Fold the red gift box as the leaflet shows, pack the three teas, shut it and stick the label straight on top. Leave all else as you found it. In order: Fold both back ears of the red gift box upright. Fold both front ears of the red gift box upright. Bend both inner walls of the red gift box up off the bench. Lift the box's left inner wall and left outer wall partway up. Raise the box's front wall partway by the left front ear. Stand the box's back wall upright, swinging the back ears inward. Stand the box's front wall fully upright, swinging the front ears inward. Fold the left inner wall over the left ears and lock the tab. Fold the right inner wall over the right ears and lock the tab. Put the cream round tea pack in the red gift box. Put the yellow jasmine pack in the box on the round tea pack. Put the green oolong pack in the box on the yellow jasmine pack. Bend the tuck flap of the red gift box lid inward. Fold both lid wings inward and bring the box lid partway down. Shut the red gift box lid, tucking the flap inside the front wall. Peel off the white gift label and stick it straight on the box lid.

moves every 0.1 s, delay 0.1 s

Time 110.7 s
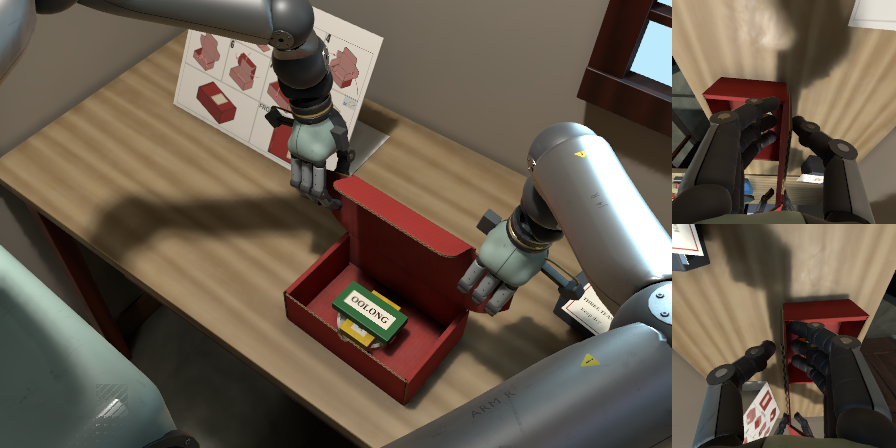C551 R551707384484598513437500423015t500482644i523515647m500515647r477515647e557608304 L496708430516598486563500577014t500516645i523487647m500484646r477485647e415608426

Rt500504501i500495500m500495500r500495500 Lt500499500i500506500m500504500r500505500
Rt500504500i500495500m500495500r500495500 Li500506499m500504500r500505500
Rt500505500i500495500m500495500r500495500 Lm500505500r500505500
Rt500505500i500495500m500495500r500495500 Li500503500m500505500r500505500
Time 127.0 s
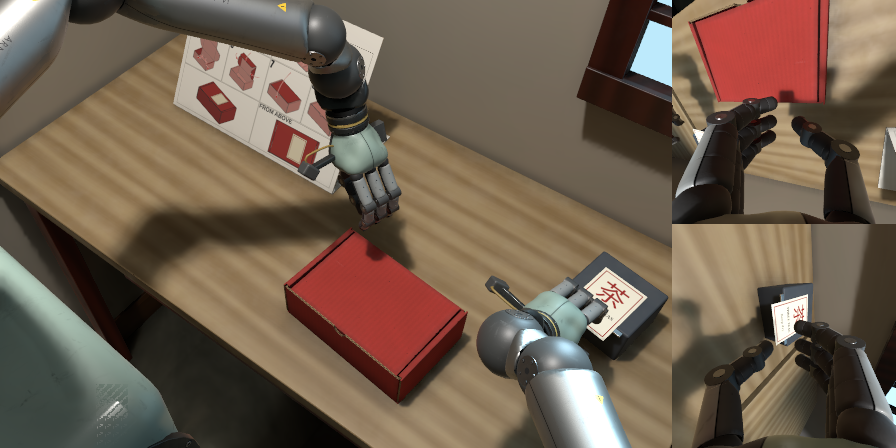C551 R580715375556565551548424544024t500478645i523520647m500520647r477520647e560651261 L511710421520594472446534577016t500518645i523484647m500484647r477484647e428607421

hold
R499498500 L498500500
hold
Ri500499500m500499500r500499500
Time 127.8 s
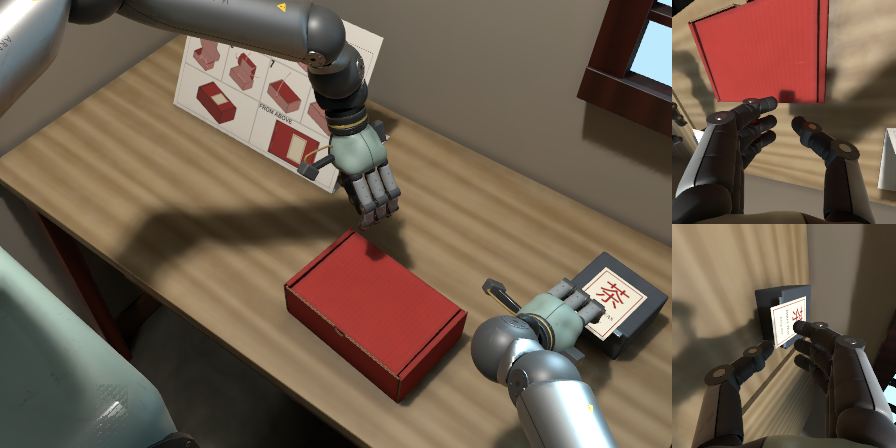C551 R580717376560559554544419540023t500479644i523519646m500519647r477519646e560651261 L510710421520594472446534577016t500518645i523484647m500484647r477484647e428608421

R502514500511501488500
R503514500511501487500
R503513501511501487500
R502513502511500488500
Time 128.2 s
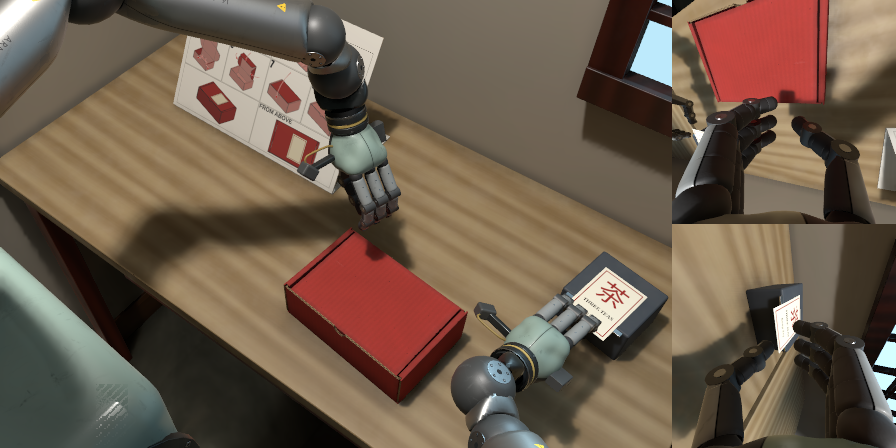C551 R582723376569540561530408527023t500479645i523519647m500519647r477519647e559654269 L510710421520594472446534577016t500518645i523484647m500484647r477484647e428608421

R506510505510500490500
R512508510507501493500
R514505513504501495500
R512503511503500497500i500499500r500499500
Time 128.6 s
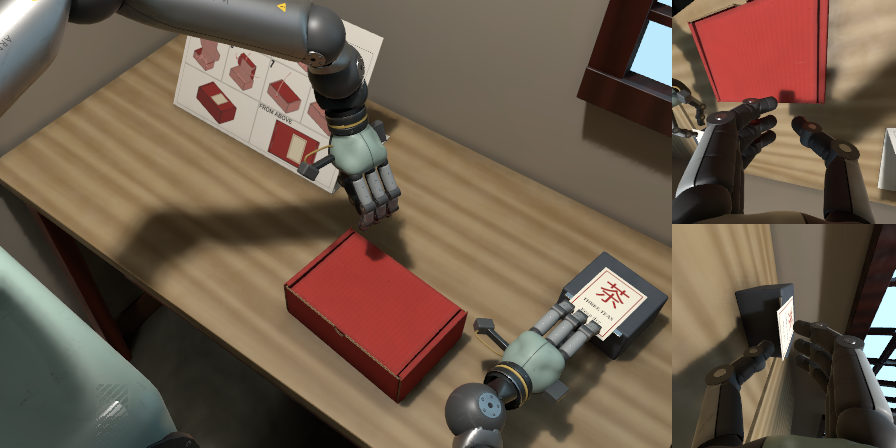C551 R586728379573521564516402514023t500479645i523519647m500519647r477519647e554663278 L510710421520594472446534577016t500518645i523484647m500484647r477484647e428608421

R507501506502500498500t500503500i500495500m500496500r500496500
Rt500504500i500494500m500495500r500495500
Rt500505500i500494500m500495500r500495500
Rt500504500i500494500m500495500r500494500
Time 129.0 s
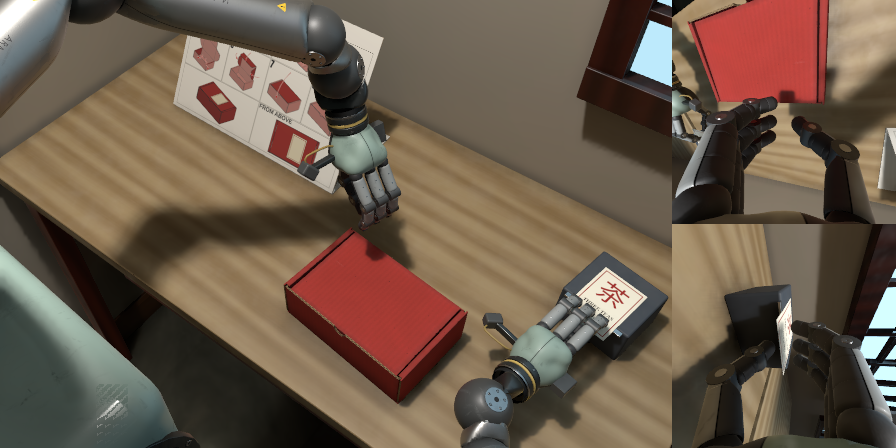C551 R589729383574517565513401511018t500481645i523516647m500517647r477516647e552666281 L511710421520594472446534577016t500518645i523484647m500484647r477484647e428608421

Rt500504500i500494500m500495500r500494500
Rt500504500i500494500m500495500r500494500
Rt500504500i500494500m500495500r500494500
Rt500504501i500495500m500495500r500494500
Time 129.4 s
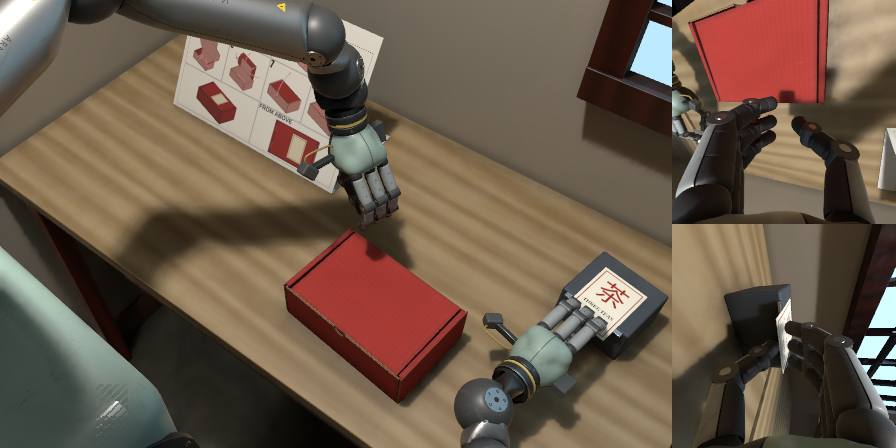C551 R589729382574517565513401511008t500485645i523509647m500511647r477510647e552666281 L510710421520594472446534577016t500518645i523484647m500484647r477484647e428608421

Rt500504501m500495500
Rt500505500m500496500
Rt500501499i500498499m500499499
Rt500504498i500496498m500499499r500497498
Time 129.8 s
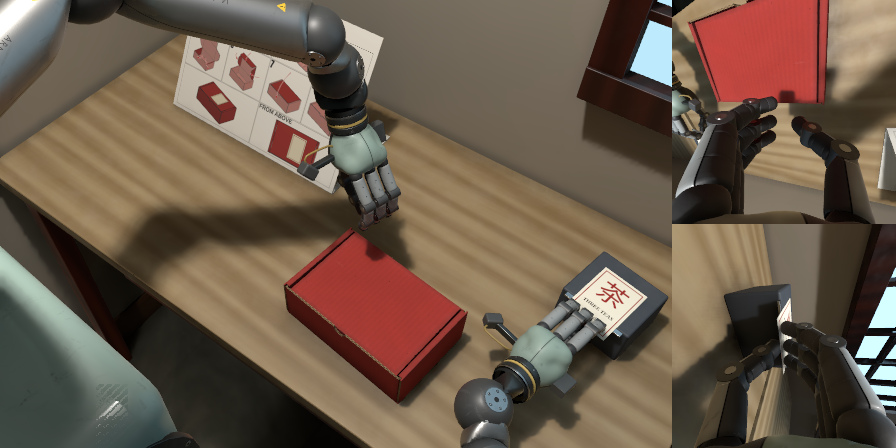C551 R589729382574517565513401511000t500489646i523505647m500506647r477505647e552666281 L510710421520594472446534577016t500518645i523484647m500484647r477484647e428608421

Rt500507496i500494497m500497498r500495497
Ri500495498
Rt500508497r500495498
R498498499t500507497
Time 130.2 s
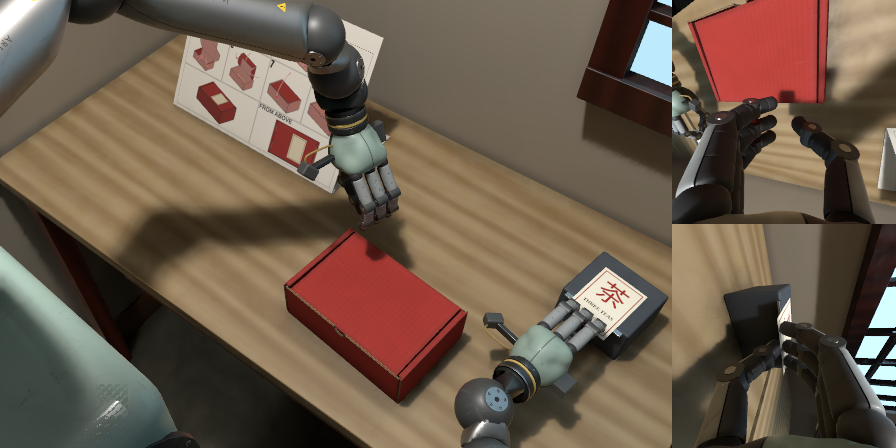C551 R590729382574517565513401511000t500490645i523504647m500505646r477505646e552666281 L510710421520594472446534577016t500518645i523484647m500484647r477484647e428608421

R497498498
R494497495
R489496491
R484493487
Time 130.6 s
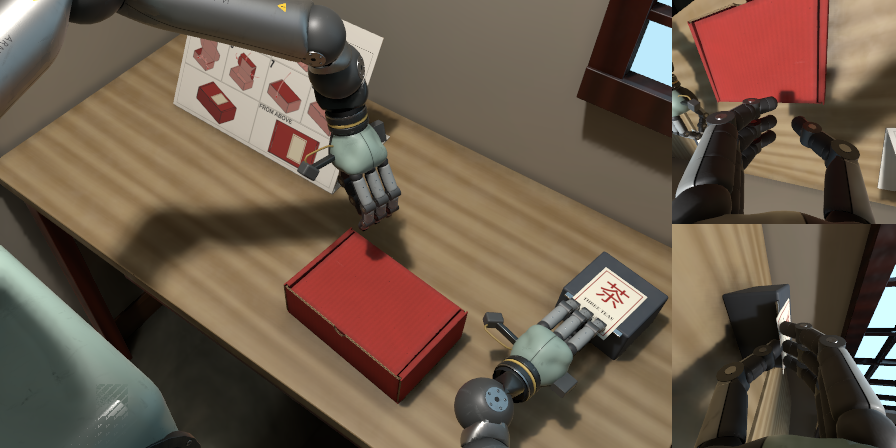C551 R589729382574517565513401511000t500491645i523504647m500505646r477504646e552665281 L511710421520594472446534577016t500518645i523484647m500484647r477484647e428608421

R483489486m500496499r500497499
R482484485
R480477484t500503499m500495498
R480469484498500502500e510484488
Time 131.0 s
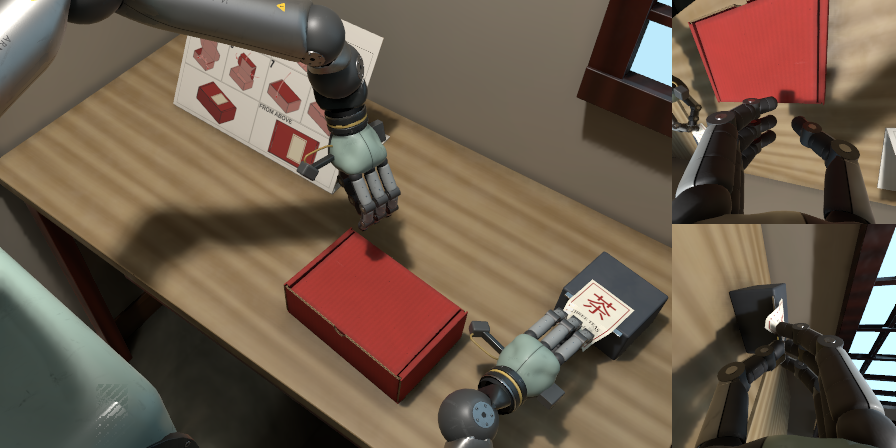C551 R582724376574517565513402511000t500492644i523501645m500506647r477501645e553664276 L510710421520594472446534577016t500518645i523484647m500484647r477484647e428607421

R481463484496500504500t500504499i500499500m500494498r500499500e514476484
R486469488496500504500
R493485494
Ri500499499m500493497
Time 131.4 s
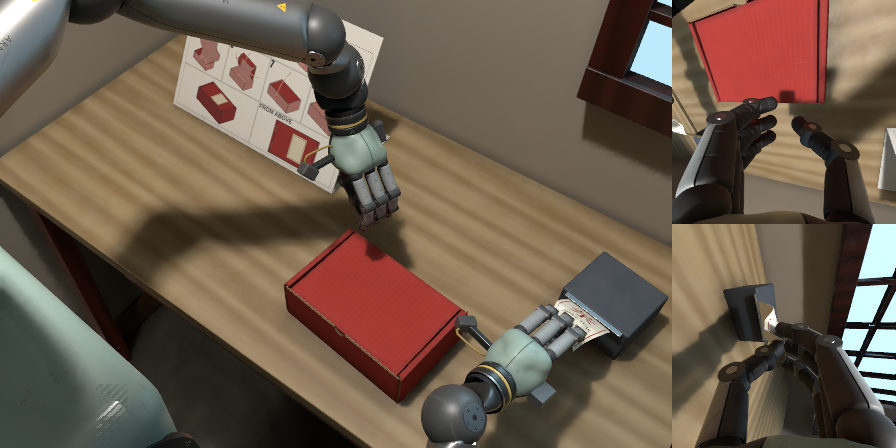C551 R575711370573524564518403516000t500492644i523500645m500506647r477500645e558656270 L510710421520594472446534577016t500518645i523484647m500484647r477484647e428608421

Rr500499500
Ri500499500
hold
R496497501 L498498499
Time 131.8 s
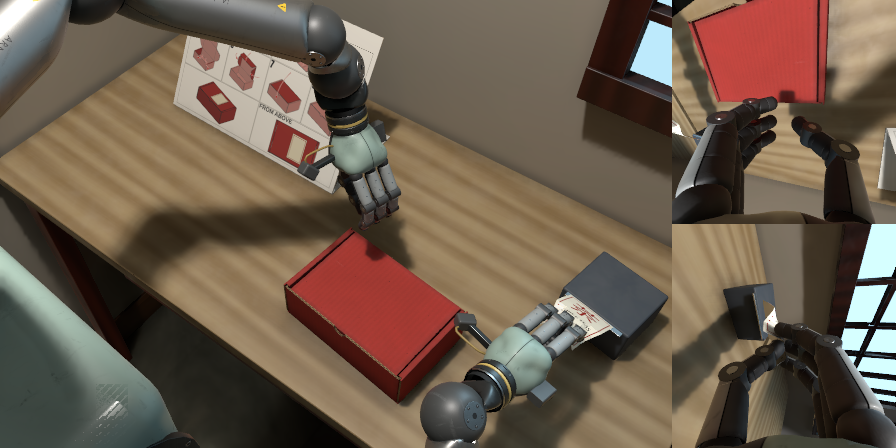C551 R575710369573524564518403516000t500492644i523499645m500506647r477500645e558656269 L511710421520594472446534577016t500518645i523484647m500484647r477484647e428608421

R490490506499497501500 L496497501
R481482513498494502500 L493496503
R470474518496491503500e507483501 L490494506500501500500
R460471520494489504500e508480499 L487492509
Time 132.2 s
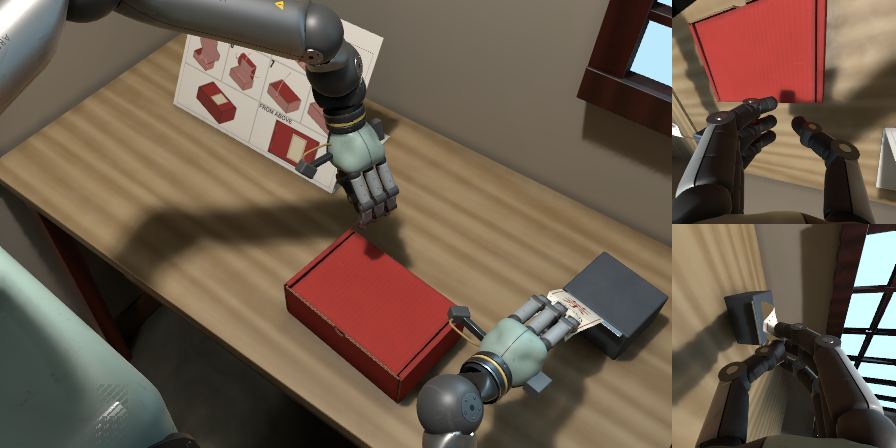C551 R571707372570526566519404518000t500492644i523499645m500506647r477499645e559654269 L509709422520594472446534577016t500518645i523484647m500484647r477484647e427607421

R451475514494487505500m500492496e506483498 L485490511500502500500
R444483507494487505500e503491501 L486491509
R443487504495489505500e501497507 L492494505500501500500
R448490504496491504500e499502513 L498498502
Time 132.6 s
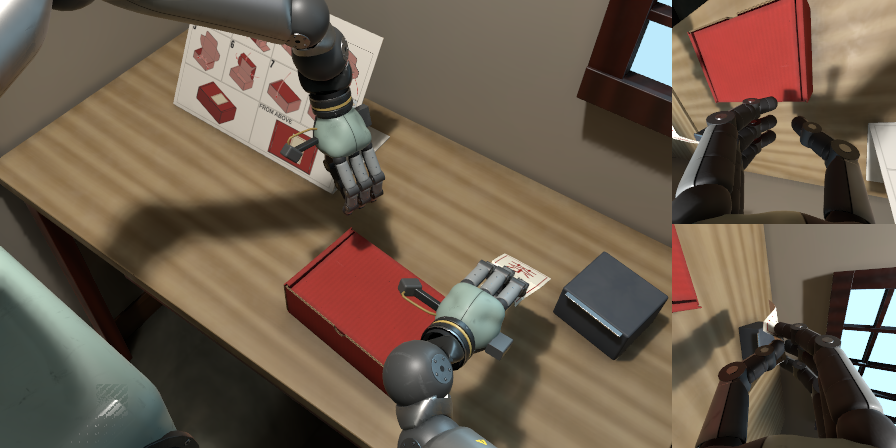C551 R551697379555537575521407531000t500492644i523499645m500506647r477499645e562648270 L504706426519594472447534578016t500518645i523484647m500484647r477484647e422604423

R467494504 L501500500
R483498503 L502501498
R490500502500501500500e495509515 L502501498
R491499501500502500500e493512517 L501501498
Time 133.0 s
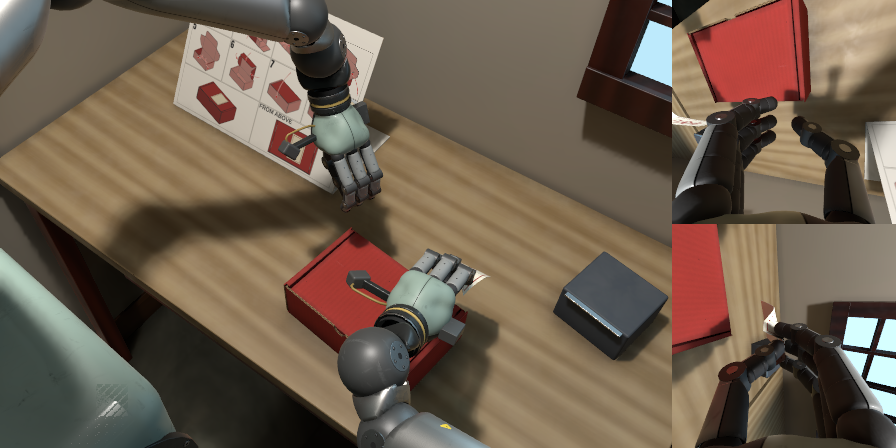C551 R536694381548542577522409536000t500492644i523499645m500506646r477499645e561649277 L504706427519594472448534578016t500518645i523484647m500484647r477484647e423604422

R491498501500502500500e492511520 L501500497
R487499503e489516519 L501500497
R482498507501500501500e479539506 L501501498
R485497505501501501500e467560490 L502501498
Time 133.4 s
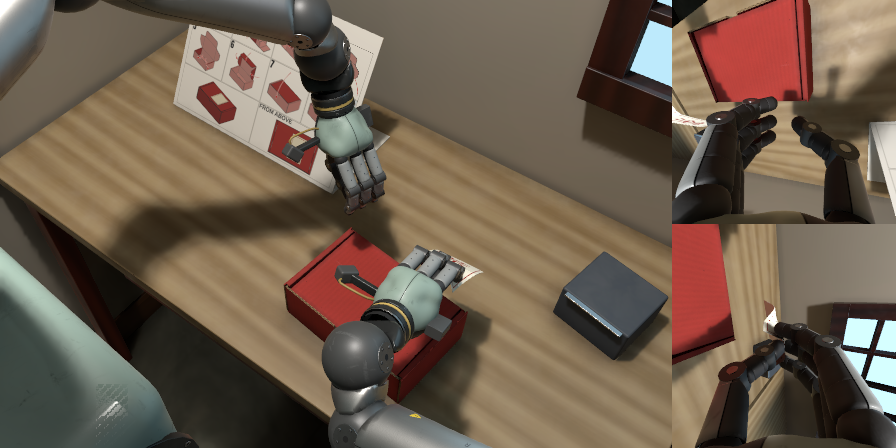C551 R532694382549542576523409536000t500492644i523499645m500506646r477499645e557655284 L505706426519594472448534578016t500518645i523484647m500484647r477484647e424605422

R494500498500503499500e458566480 L502501497
R495499498e455557483 L502500497
R493498500500502499500e455547489 L501500497
R492499501500503500500e445546492 L502501497
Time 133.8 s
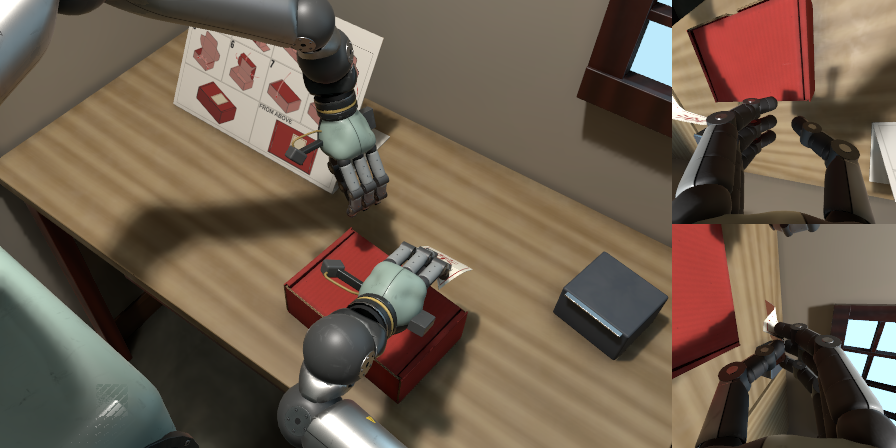C551 R528694384550542575524409535000t500492644i523499645m500506646r477499645e541680278 L506707425519594472448534578016t500518645i523484647m500484647r477484647e425605422

R485499504501505499500e421550500 L504503497
R477499507501507499500e403546511 L507504495
R473499508500508499500e404531517 L507503494
R474498508500507499500m500491496e423515518 L506502495
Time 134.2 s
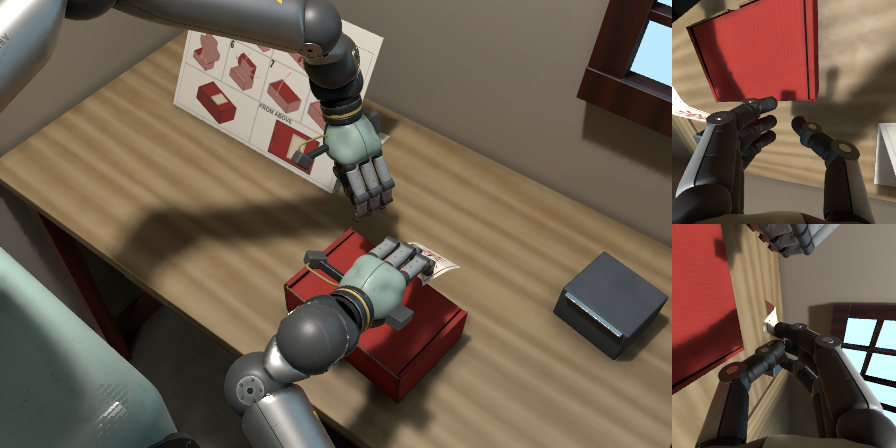C551 R522694385555542572526409533000t500492644i523499645m500506646r477499645e508701278 L509708424519594471448534578016t500518645i523484647m500484647r477484647e427607421

R478498507500505499500e443505516 L505503496
R487498504500503500500e467501510
R496499501
L501499498
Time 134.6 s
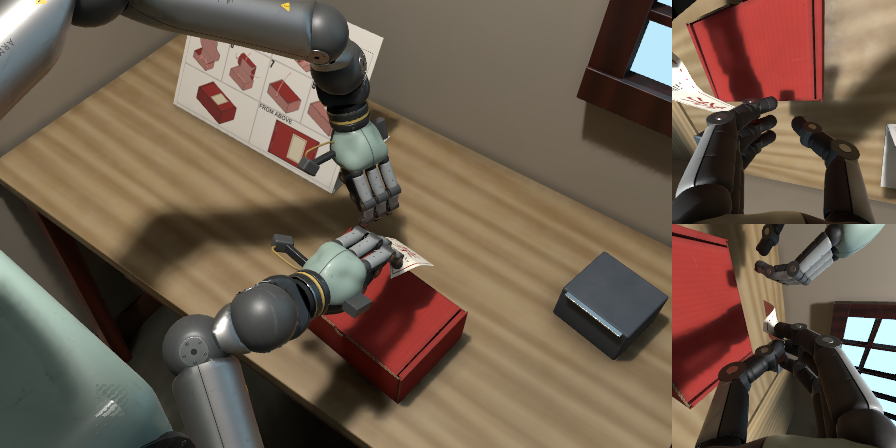C551 R513694388561542567528409532000t500492644i523499645m500506646r477499645e482705284 L511710423519594471448534578016t500518645i523484647m500484647r477484647e430608420

hold
hold
hold
hold
L500498499
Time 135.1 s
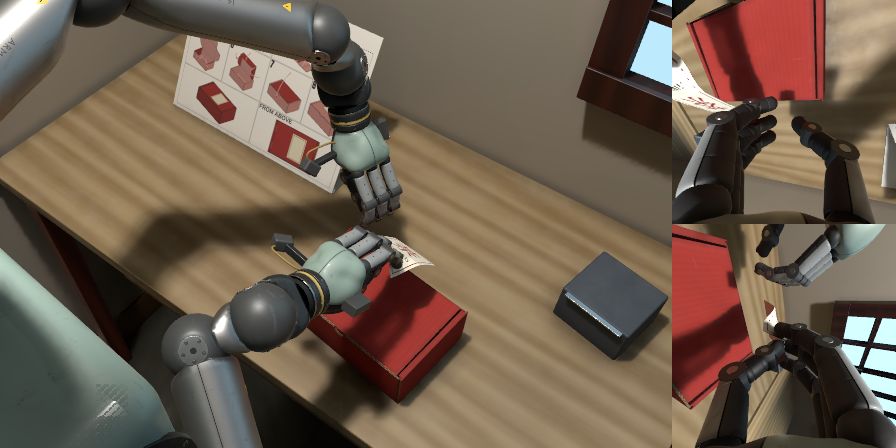C551 R513694389561542567529409531000t500492644i523499645m500506646r477499645e482705284 L511710422519594472448534578016t500518645i523484647m500484647r477484647e430608420

hold
hold
hold
R500506499e495501495
R501514498e489502487
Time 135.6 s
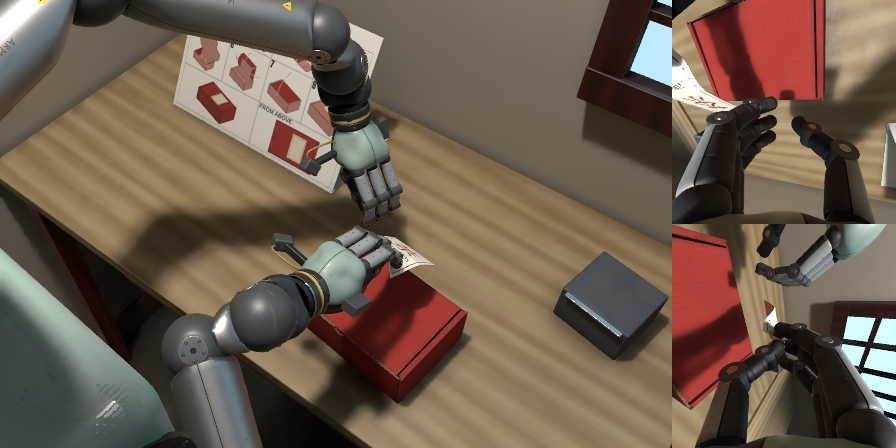C551 R513694389561542567529409531000t500492644i523499645m500506646r477499645e482705284 L511710423519594472448534578016t500518645i523484647m500484647r477484647e430608420

R501522497e485503480
R501527497e482502477
R498527495e484501479
R495525493e492500482
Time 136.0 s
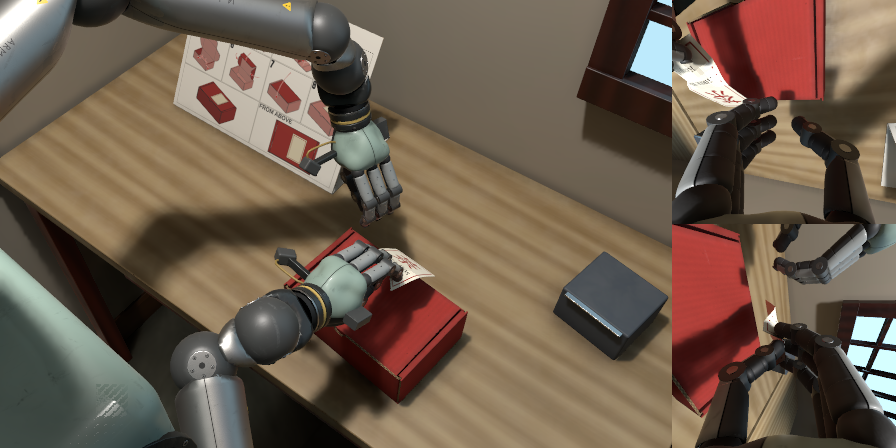C551 R514703388561542567529409531000t500492644i523499645m500506646r477499645e475706275 L511710423519594472448534578016t500518645i523484647m500484647r477484647e430608420

R493522491e498500484
R491519489e500500485
R491513490e500500489
R493508492500501500500e500500493
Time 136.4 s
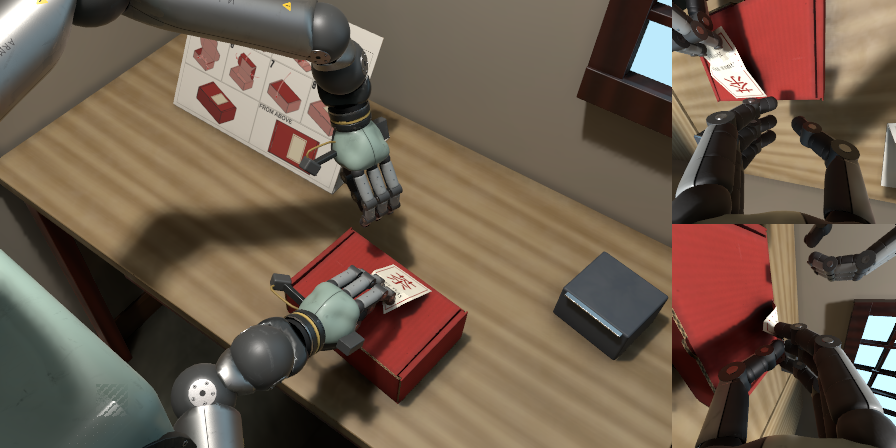C551 R511713385561542567529409531000t500492644i523499645m500506646r477499645e473706267 L511710423519594472448534578016t500518645i523484647m500484647r477484647e430608420

R497504495e500500497
R499501498500500500500
hold
hold
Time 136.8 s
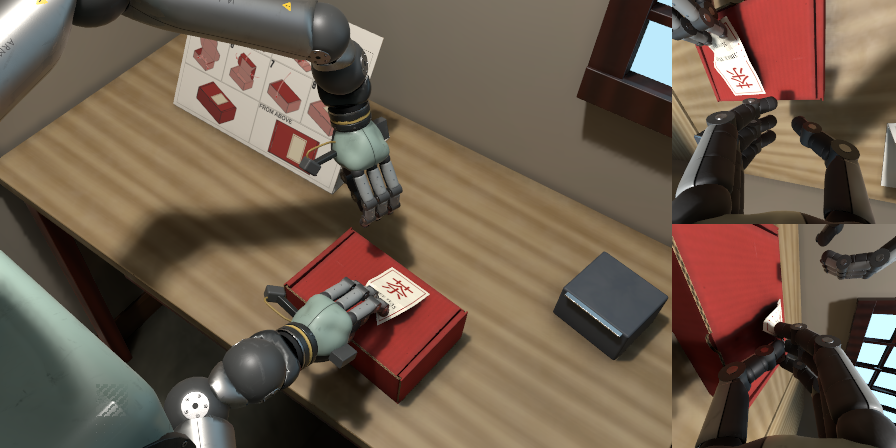C551 R509715383562542566529409531000t500492644i523499645m500506646r477499645e473706265 L511710423519594472448534578016t500518645i523484647m500484647r477484647e430608420

hold
hold
hold
R500500498
hold
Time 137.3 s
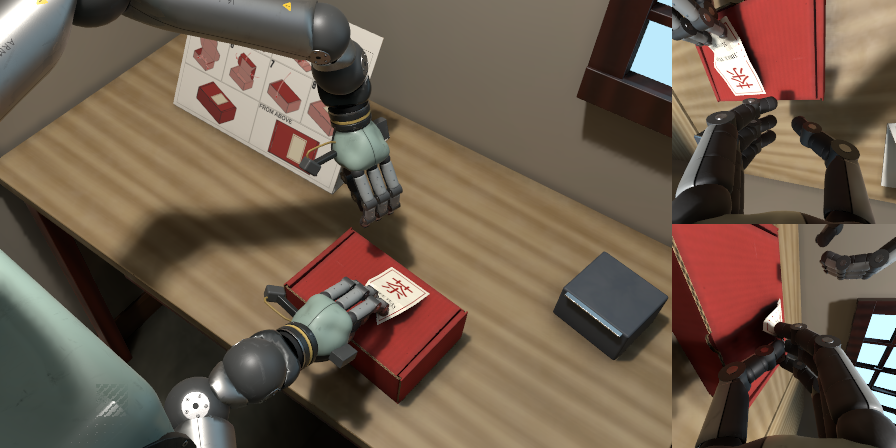C551 R509715383562542567529409531000t500492644i523499645m500506646r477499645e473706265 L511710423519594472448534578016t500518645i523484647m500484647r477484647e430608420

hold
R500499499
hold
L501500497502505500500
L504502493506514499500
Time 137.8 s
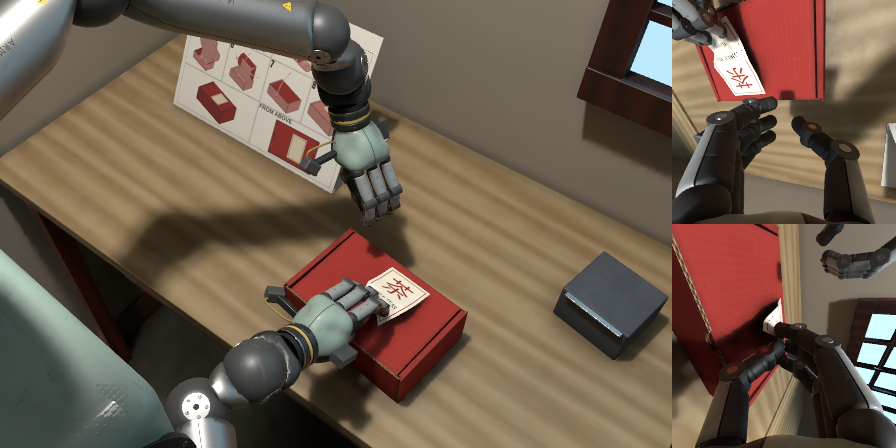C551 R510715383562542567529409531000t500492644i523499645m500506646r477499645e473706265 L511710423519594472448534579016t500518645i523484647m500484646r477484647e430608420

L508505488511524499500
L510507483515534499500e529499481
R500500498 L512507481517540499500e529503480
R499501499499500501500 L512508480518542499500e525501481
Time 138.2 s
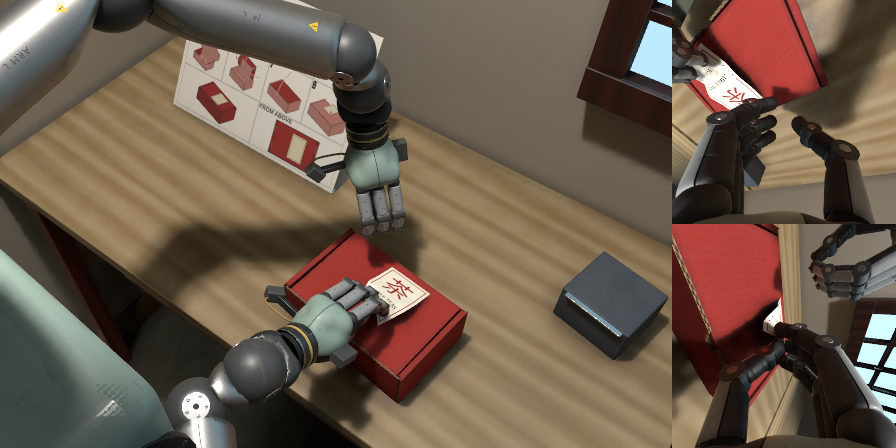C551 R510715383562542567529409531000t500492644i523499645m500506646r477499645e473706265 L515712417511598482486519597016t500518645i523484647m500484646r477484647e438606414

R499502499498500502500 L511509480518542498500e522501482
R499502499498501502500 L511508481518542498500e518500484
R498502499498501502500 L511511478517539499500e519500482
R498502499498500502500 L511515475513530499500e518508484
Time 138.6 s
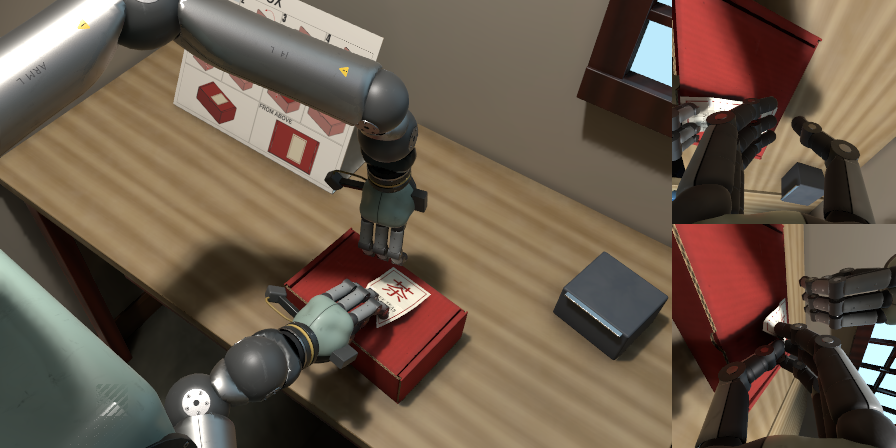C551 R509717383561546565531411533000t500492644i523499645m500506646r477499645e472706266 L520716410508600504548493587016t500518645i523484647m500484646r477484647e447606407

R499503499498500502500 L509519477508519499500e514517489
R499502500498500502500 L505520483
R499501500 L502517490
L499512496500500500500
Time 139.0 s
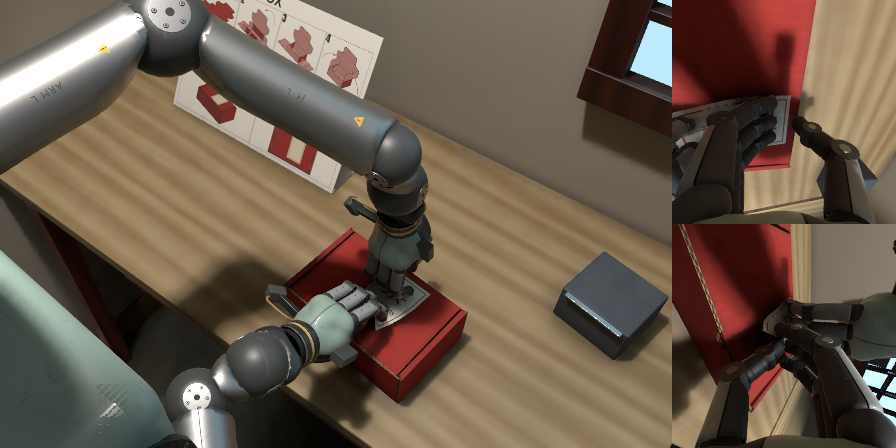C551 R509718383559549564534413536000t500492645i523499645m500506646r477499645e471706267 L524725401510599511567485572016t500518645i523484646m500484646r477484646e453611402

L499510498
Rr500499499 Lm500498501
Ri500499500 Li500497502m500496502r500496502
hold
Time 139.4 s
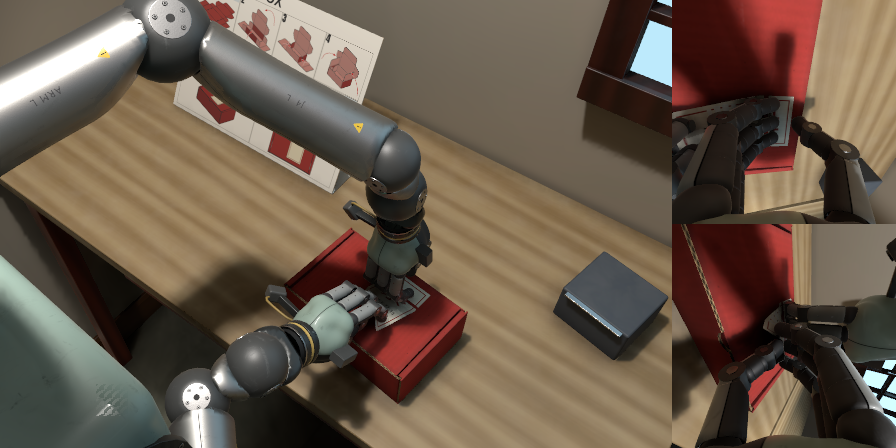C551 R509718383559549564534413536000t500491645i523499645m500505646r477499645e471706267 L524725401510599511568485572014t500518645i523486645m500487645r477487645e454612401

Li500496503m500495503r500495503
Lr500494503
L500507499i500495503m500494503
Rt500503499m500496498 Li500495503m500494503r500494503
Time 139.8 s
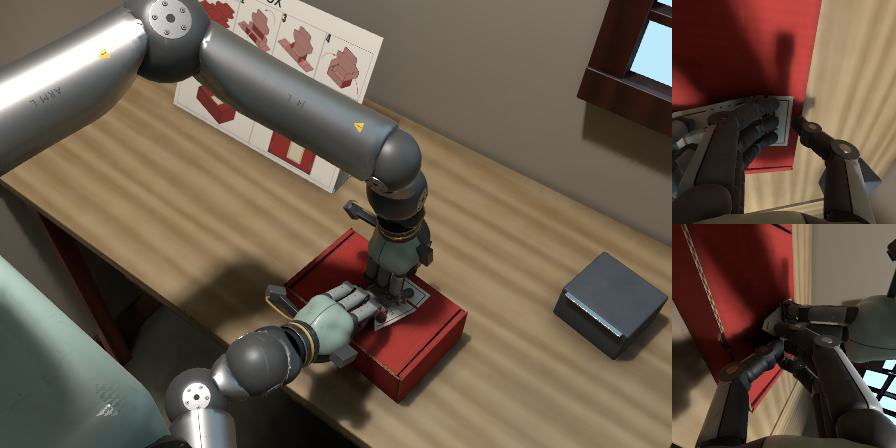C551 R509718383559549564534413536000t500491645i523498645m500505646r477498645e471706267 L524725401510599511568485572014t500518645i523486646m500486646r477486646e454612401

Rt500499500m500499500 Lm500494503r500493503
Ri500501500m500501500r500501500 Li500495503m500493503
Rt500499500 Li500495503r500493503
Rt500499500i500502500m500502500r500502500 Lm500493503r500493503
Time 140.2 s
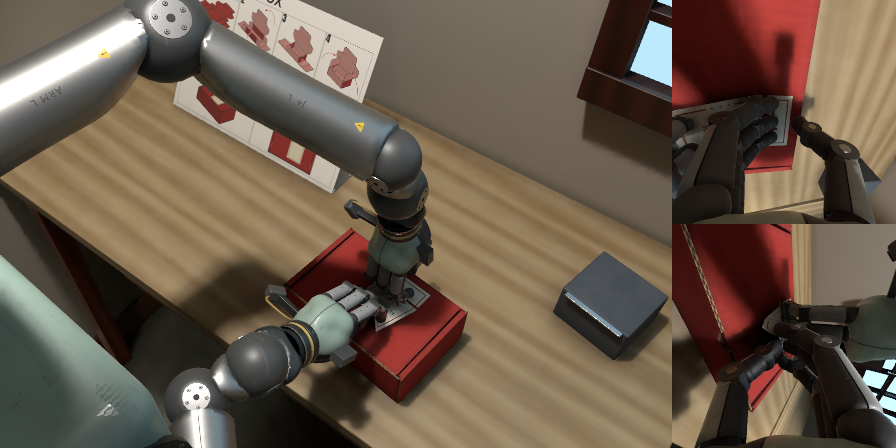C551 R509718383559549564534413536000t500490645i523498645m500506647r477499644e471706267 L524725401510599512567485572015t500518645i523485646m500486646r477486646e454612401

Rt500499500i500502500r500502500 Li500494503r500492503
Rt500495499i500506500m500505500r500506500 L499508498m500493503
R500500500t500490499i500514501m500508500r500513501
Rt500489499i500514501r500513502 Lm500492502r500492503
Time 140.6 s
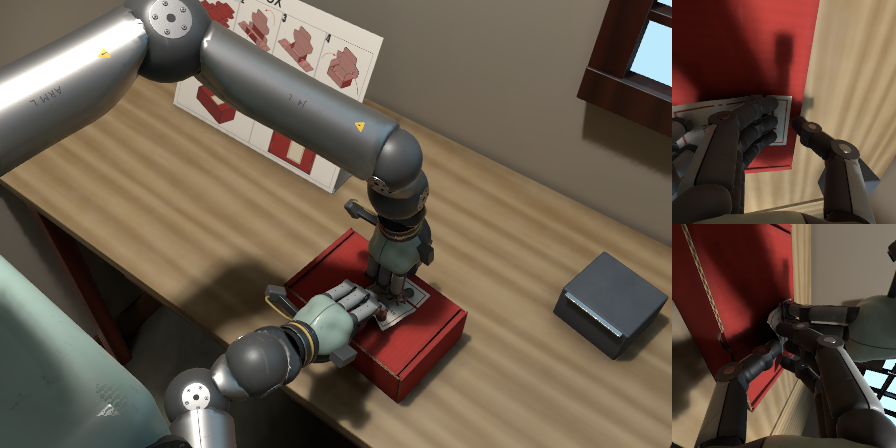C551 R509718383559549564534413536005t500487645i523502645m500509646r477502644e471706267 L524725401510599512567484572015t500518645i523485647m500485647r477485647e454612401

Rt500491499i500511501r500511502
Rt500494499 Li500494502
hold
R499499498t500499500 Lr500491502
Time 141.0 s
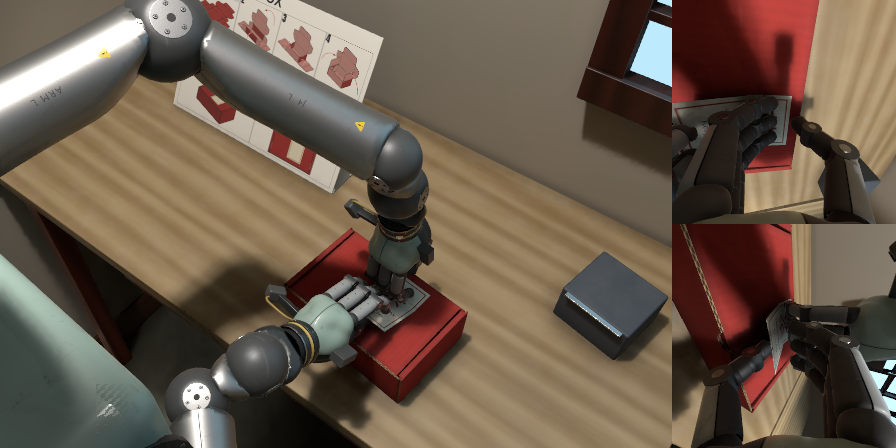C551 R509718383559549564534413536021t500477644i523514646m500515647r477514646e471706267 L524725401510599512567484572016t500518645i523484647m500484647r477485647e454612401

R497499496t500501500
R495500495499501500500t500502500
R494500494t500504500
R493499492t500505499 Lr500492503
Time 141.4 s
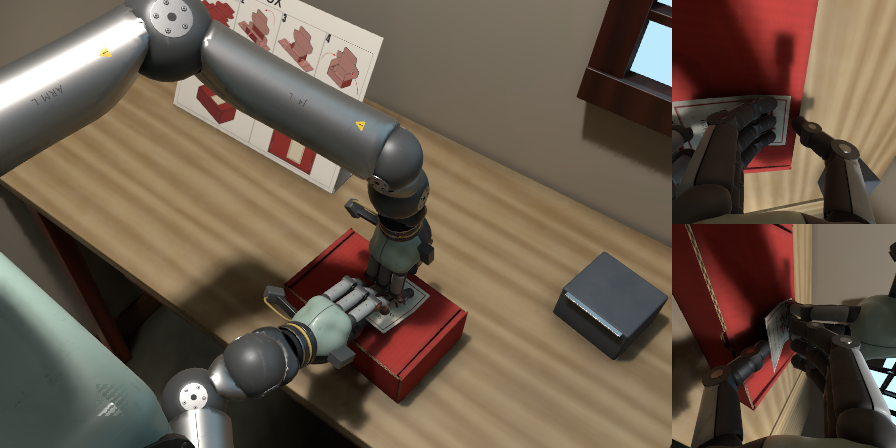C551 R508718382560549563534413536022t500475645i523515646m500515647r477515646e470706267 L524725401510599512567485572017t500518645i523483647m500483646r477484646e454612401

R493498491t500506499
R493498491t500506498 Li500496502
R492499492t500506498 Lm500497502r500496502
R492499492t500504499 Li500499501
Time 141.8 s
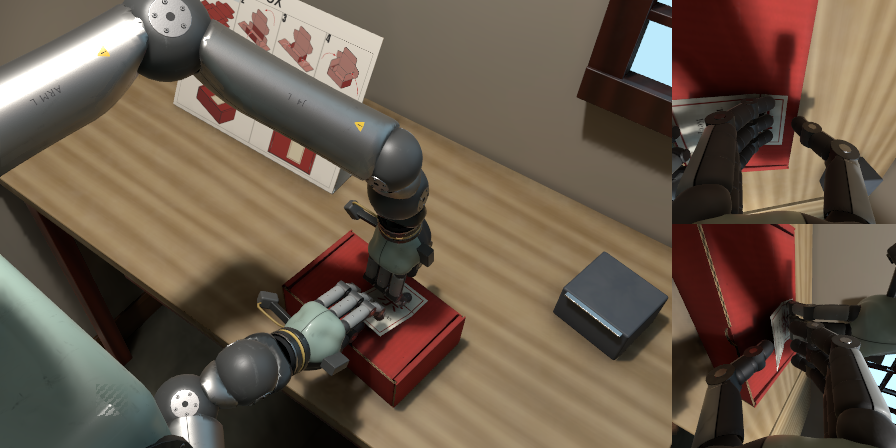C551 R506718379560549563534413536018t500480645i523515646m500515647r477515646e469706265 L524724400510599511568485572020t500518645i523481647m500480647r477480647e454612401

R494498493 Li500499501m500499502r500498502
R493497493 Li500499501m500499502r500498502
R492497491e482497490 Li500499501m500500501r500499502
R493497492e479496490 Li500500501m500500501r500499501
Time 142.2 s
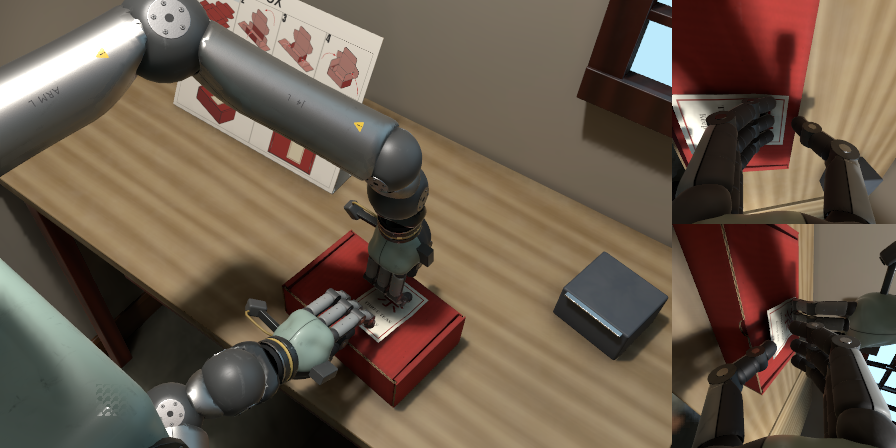C551 R502717376560550563534413536015t500482644i523515646m500515647r477515646e466705262 L524724400510599510568485572019t500518645i523482647m500481647r477481647e454612401

Re489498495 Lm500501501r500500501
hold
Li500499500r500500501
Li500499500m500501501r500500501
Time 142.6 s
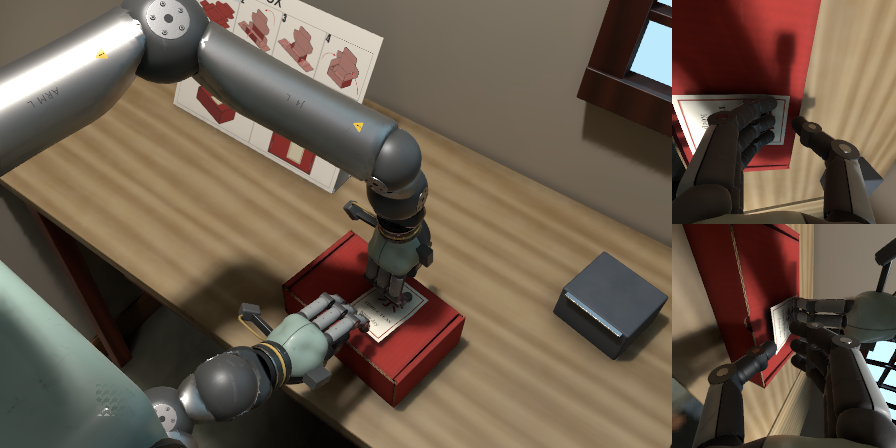C551 R501716374560550563534413536015t500482644i523515646m500515647r477515646e461704260 L524725400510599510568486572018t500518645i523483647m500482647r477482647e454612401

Li500499500
Li500500499m500501500r500501500
R501501501 Li500501500m500502500
R501501502
Lr500501501
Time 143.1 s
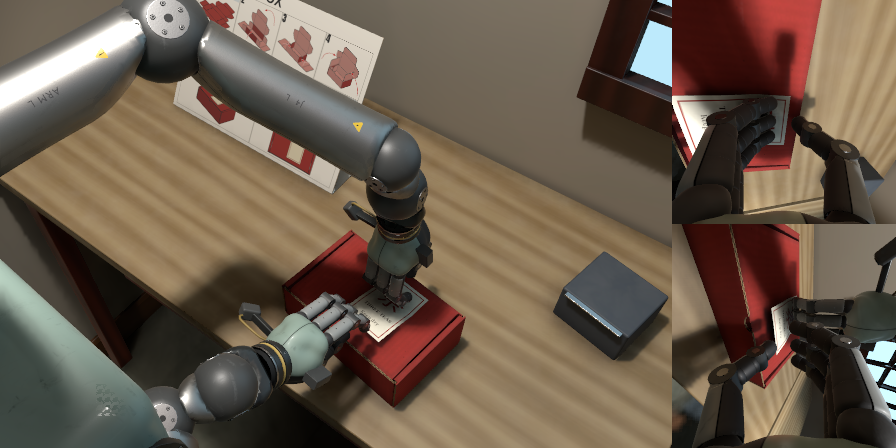C551 R501717374560550563534413536015t500482644i523515646m500515647r477515646e461704260 L524725399510599510568486572017t500518645i523484646m500483647r477483647e454612401

hold
Lr500501501
Lm500501501
R502500499500499500500t500498500i500503500m500503500r500503500 Lr500501501
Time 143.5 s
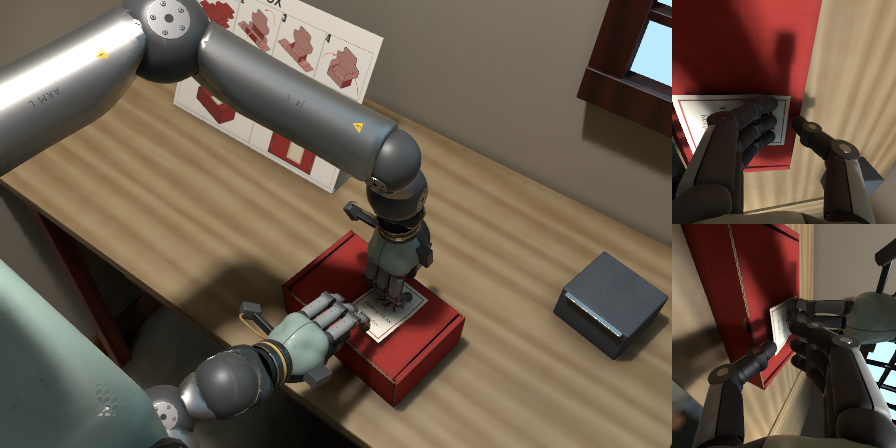C551 R501717374560550563534413536015t500482644i523515646m500515647r477515646e461704260 L524725399510599510568486572016t500518645i523484646m500484647r477483647e454612401

R509497493500495501500t500495500i500506500m500506500r500506500 L499504501501501499500r500501501
R519493486500490501500t500492500i500509500m500509500r500509500 L497500499501502499500
R526490482500486500500t500489500i500511500m500511500r500511500e539498458 L498499501502502500500
R528488480501484500500e541492451 L500499504501501500500m500499500
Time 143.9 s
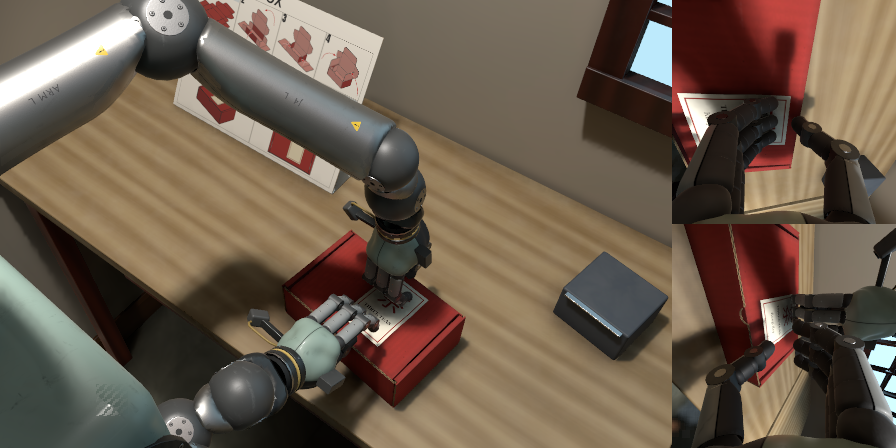C551 R505715372555550567532414539024t500479645i523520646m500520647r477520646e468705254 L523725399511599510569485571015t500518645i523484647m500485647r477485647e454611402

R527488480501485500500e550485448 L500499506
R528489483501485500500e572475451 L499500506m500499500
R530491487501485500500e590464457 L499502503
R531493489500485500500e591454467 L500503501m500499500r500500499
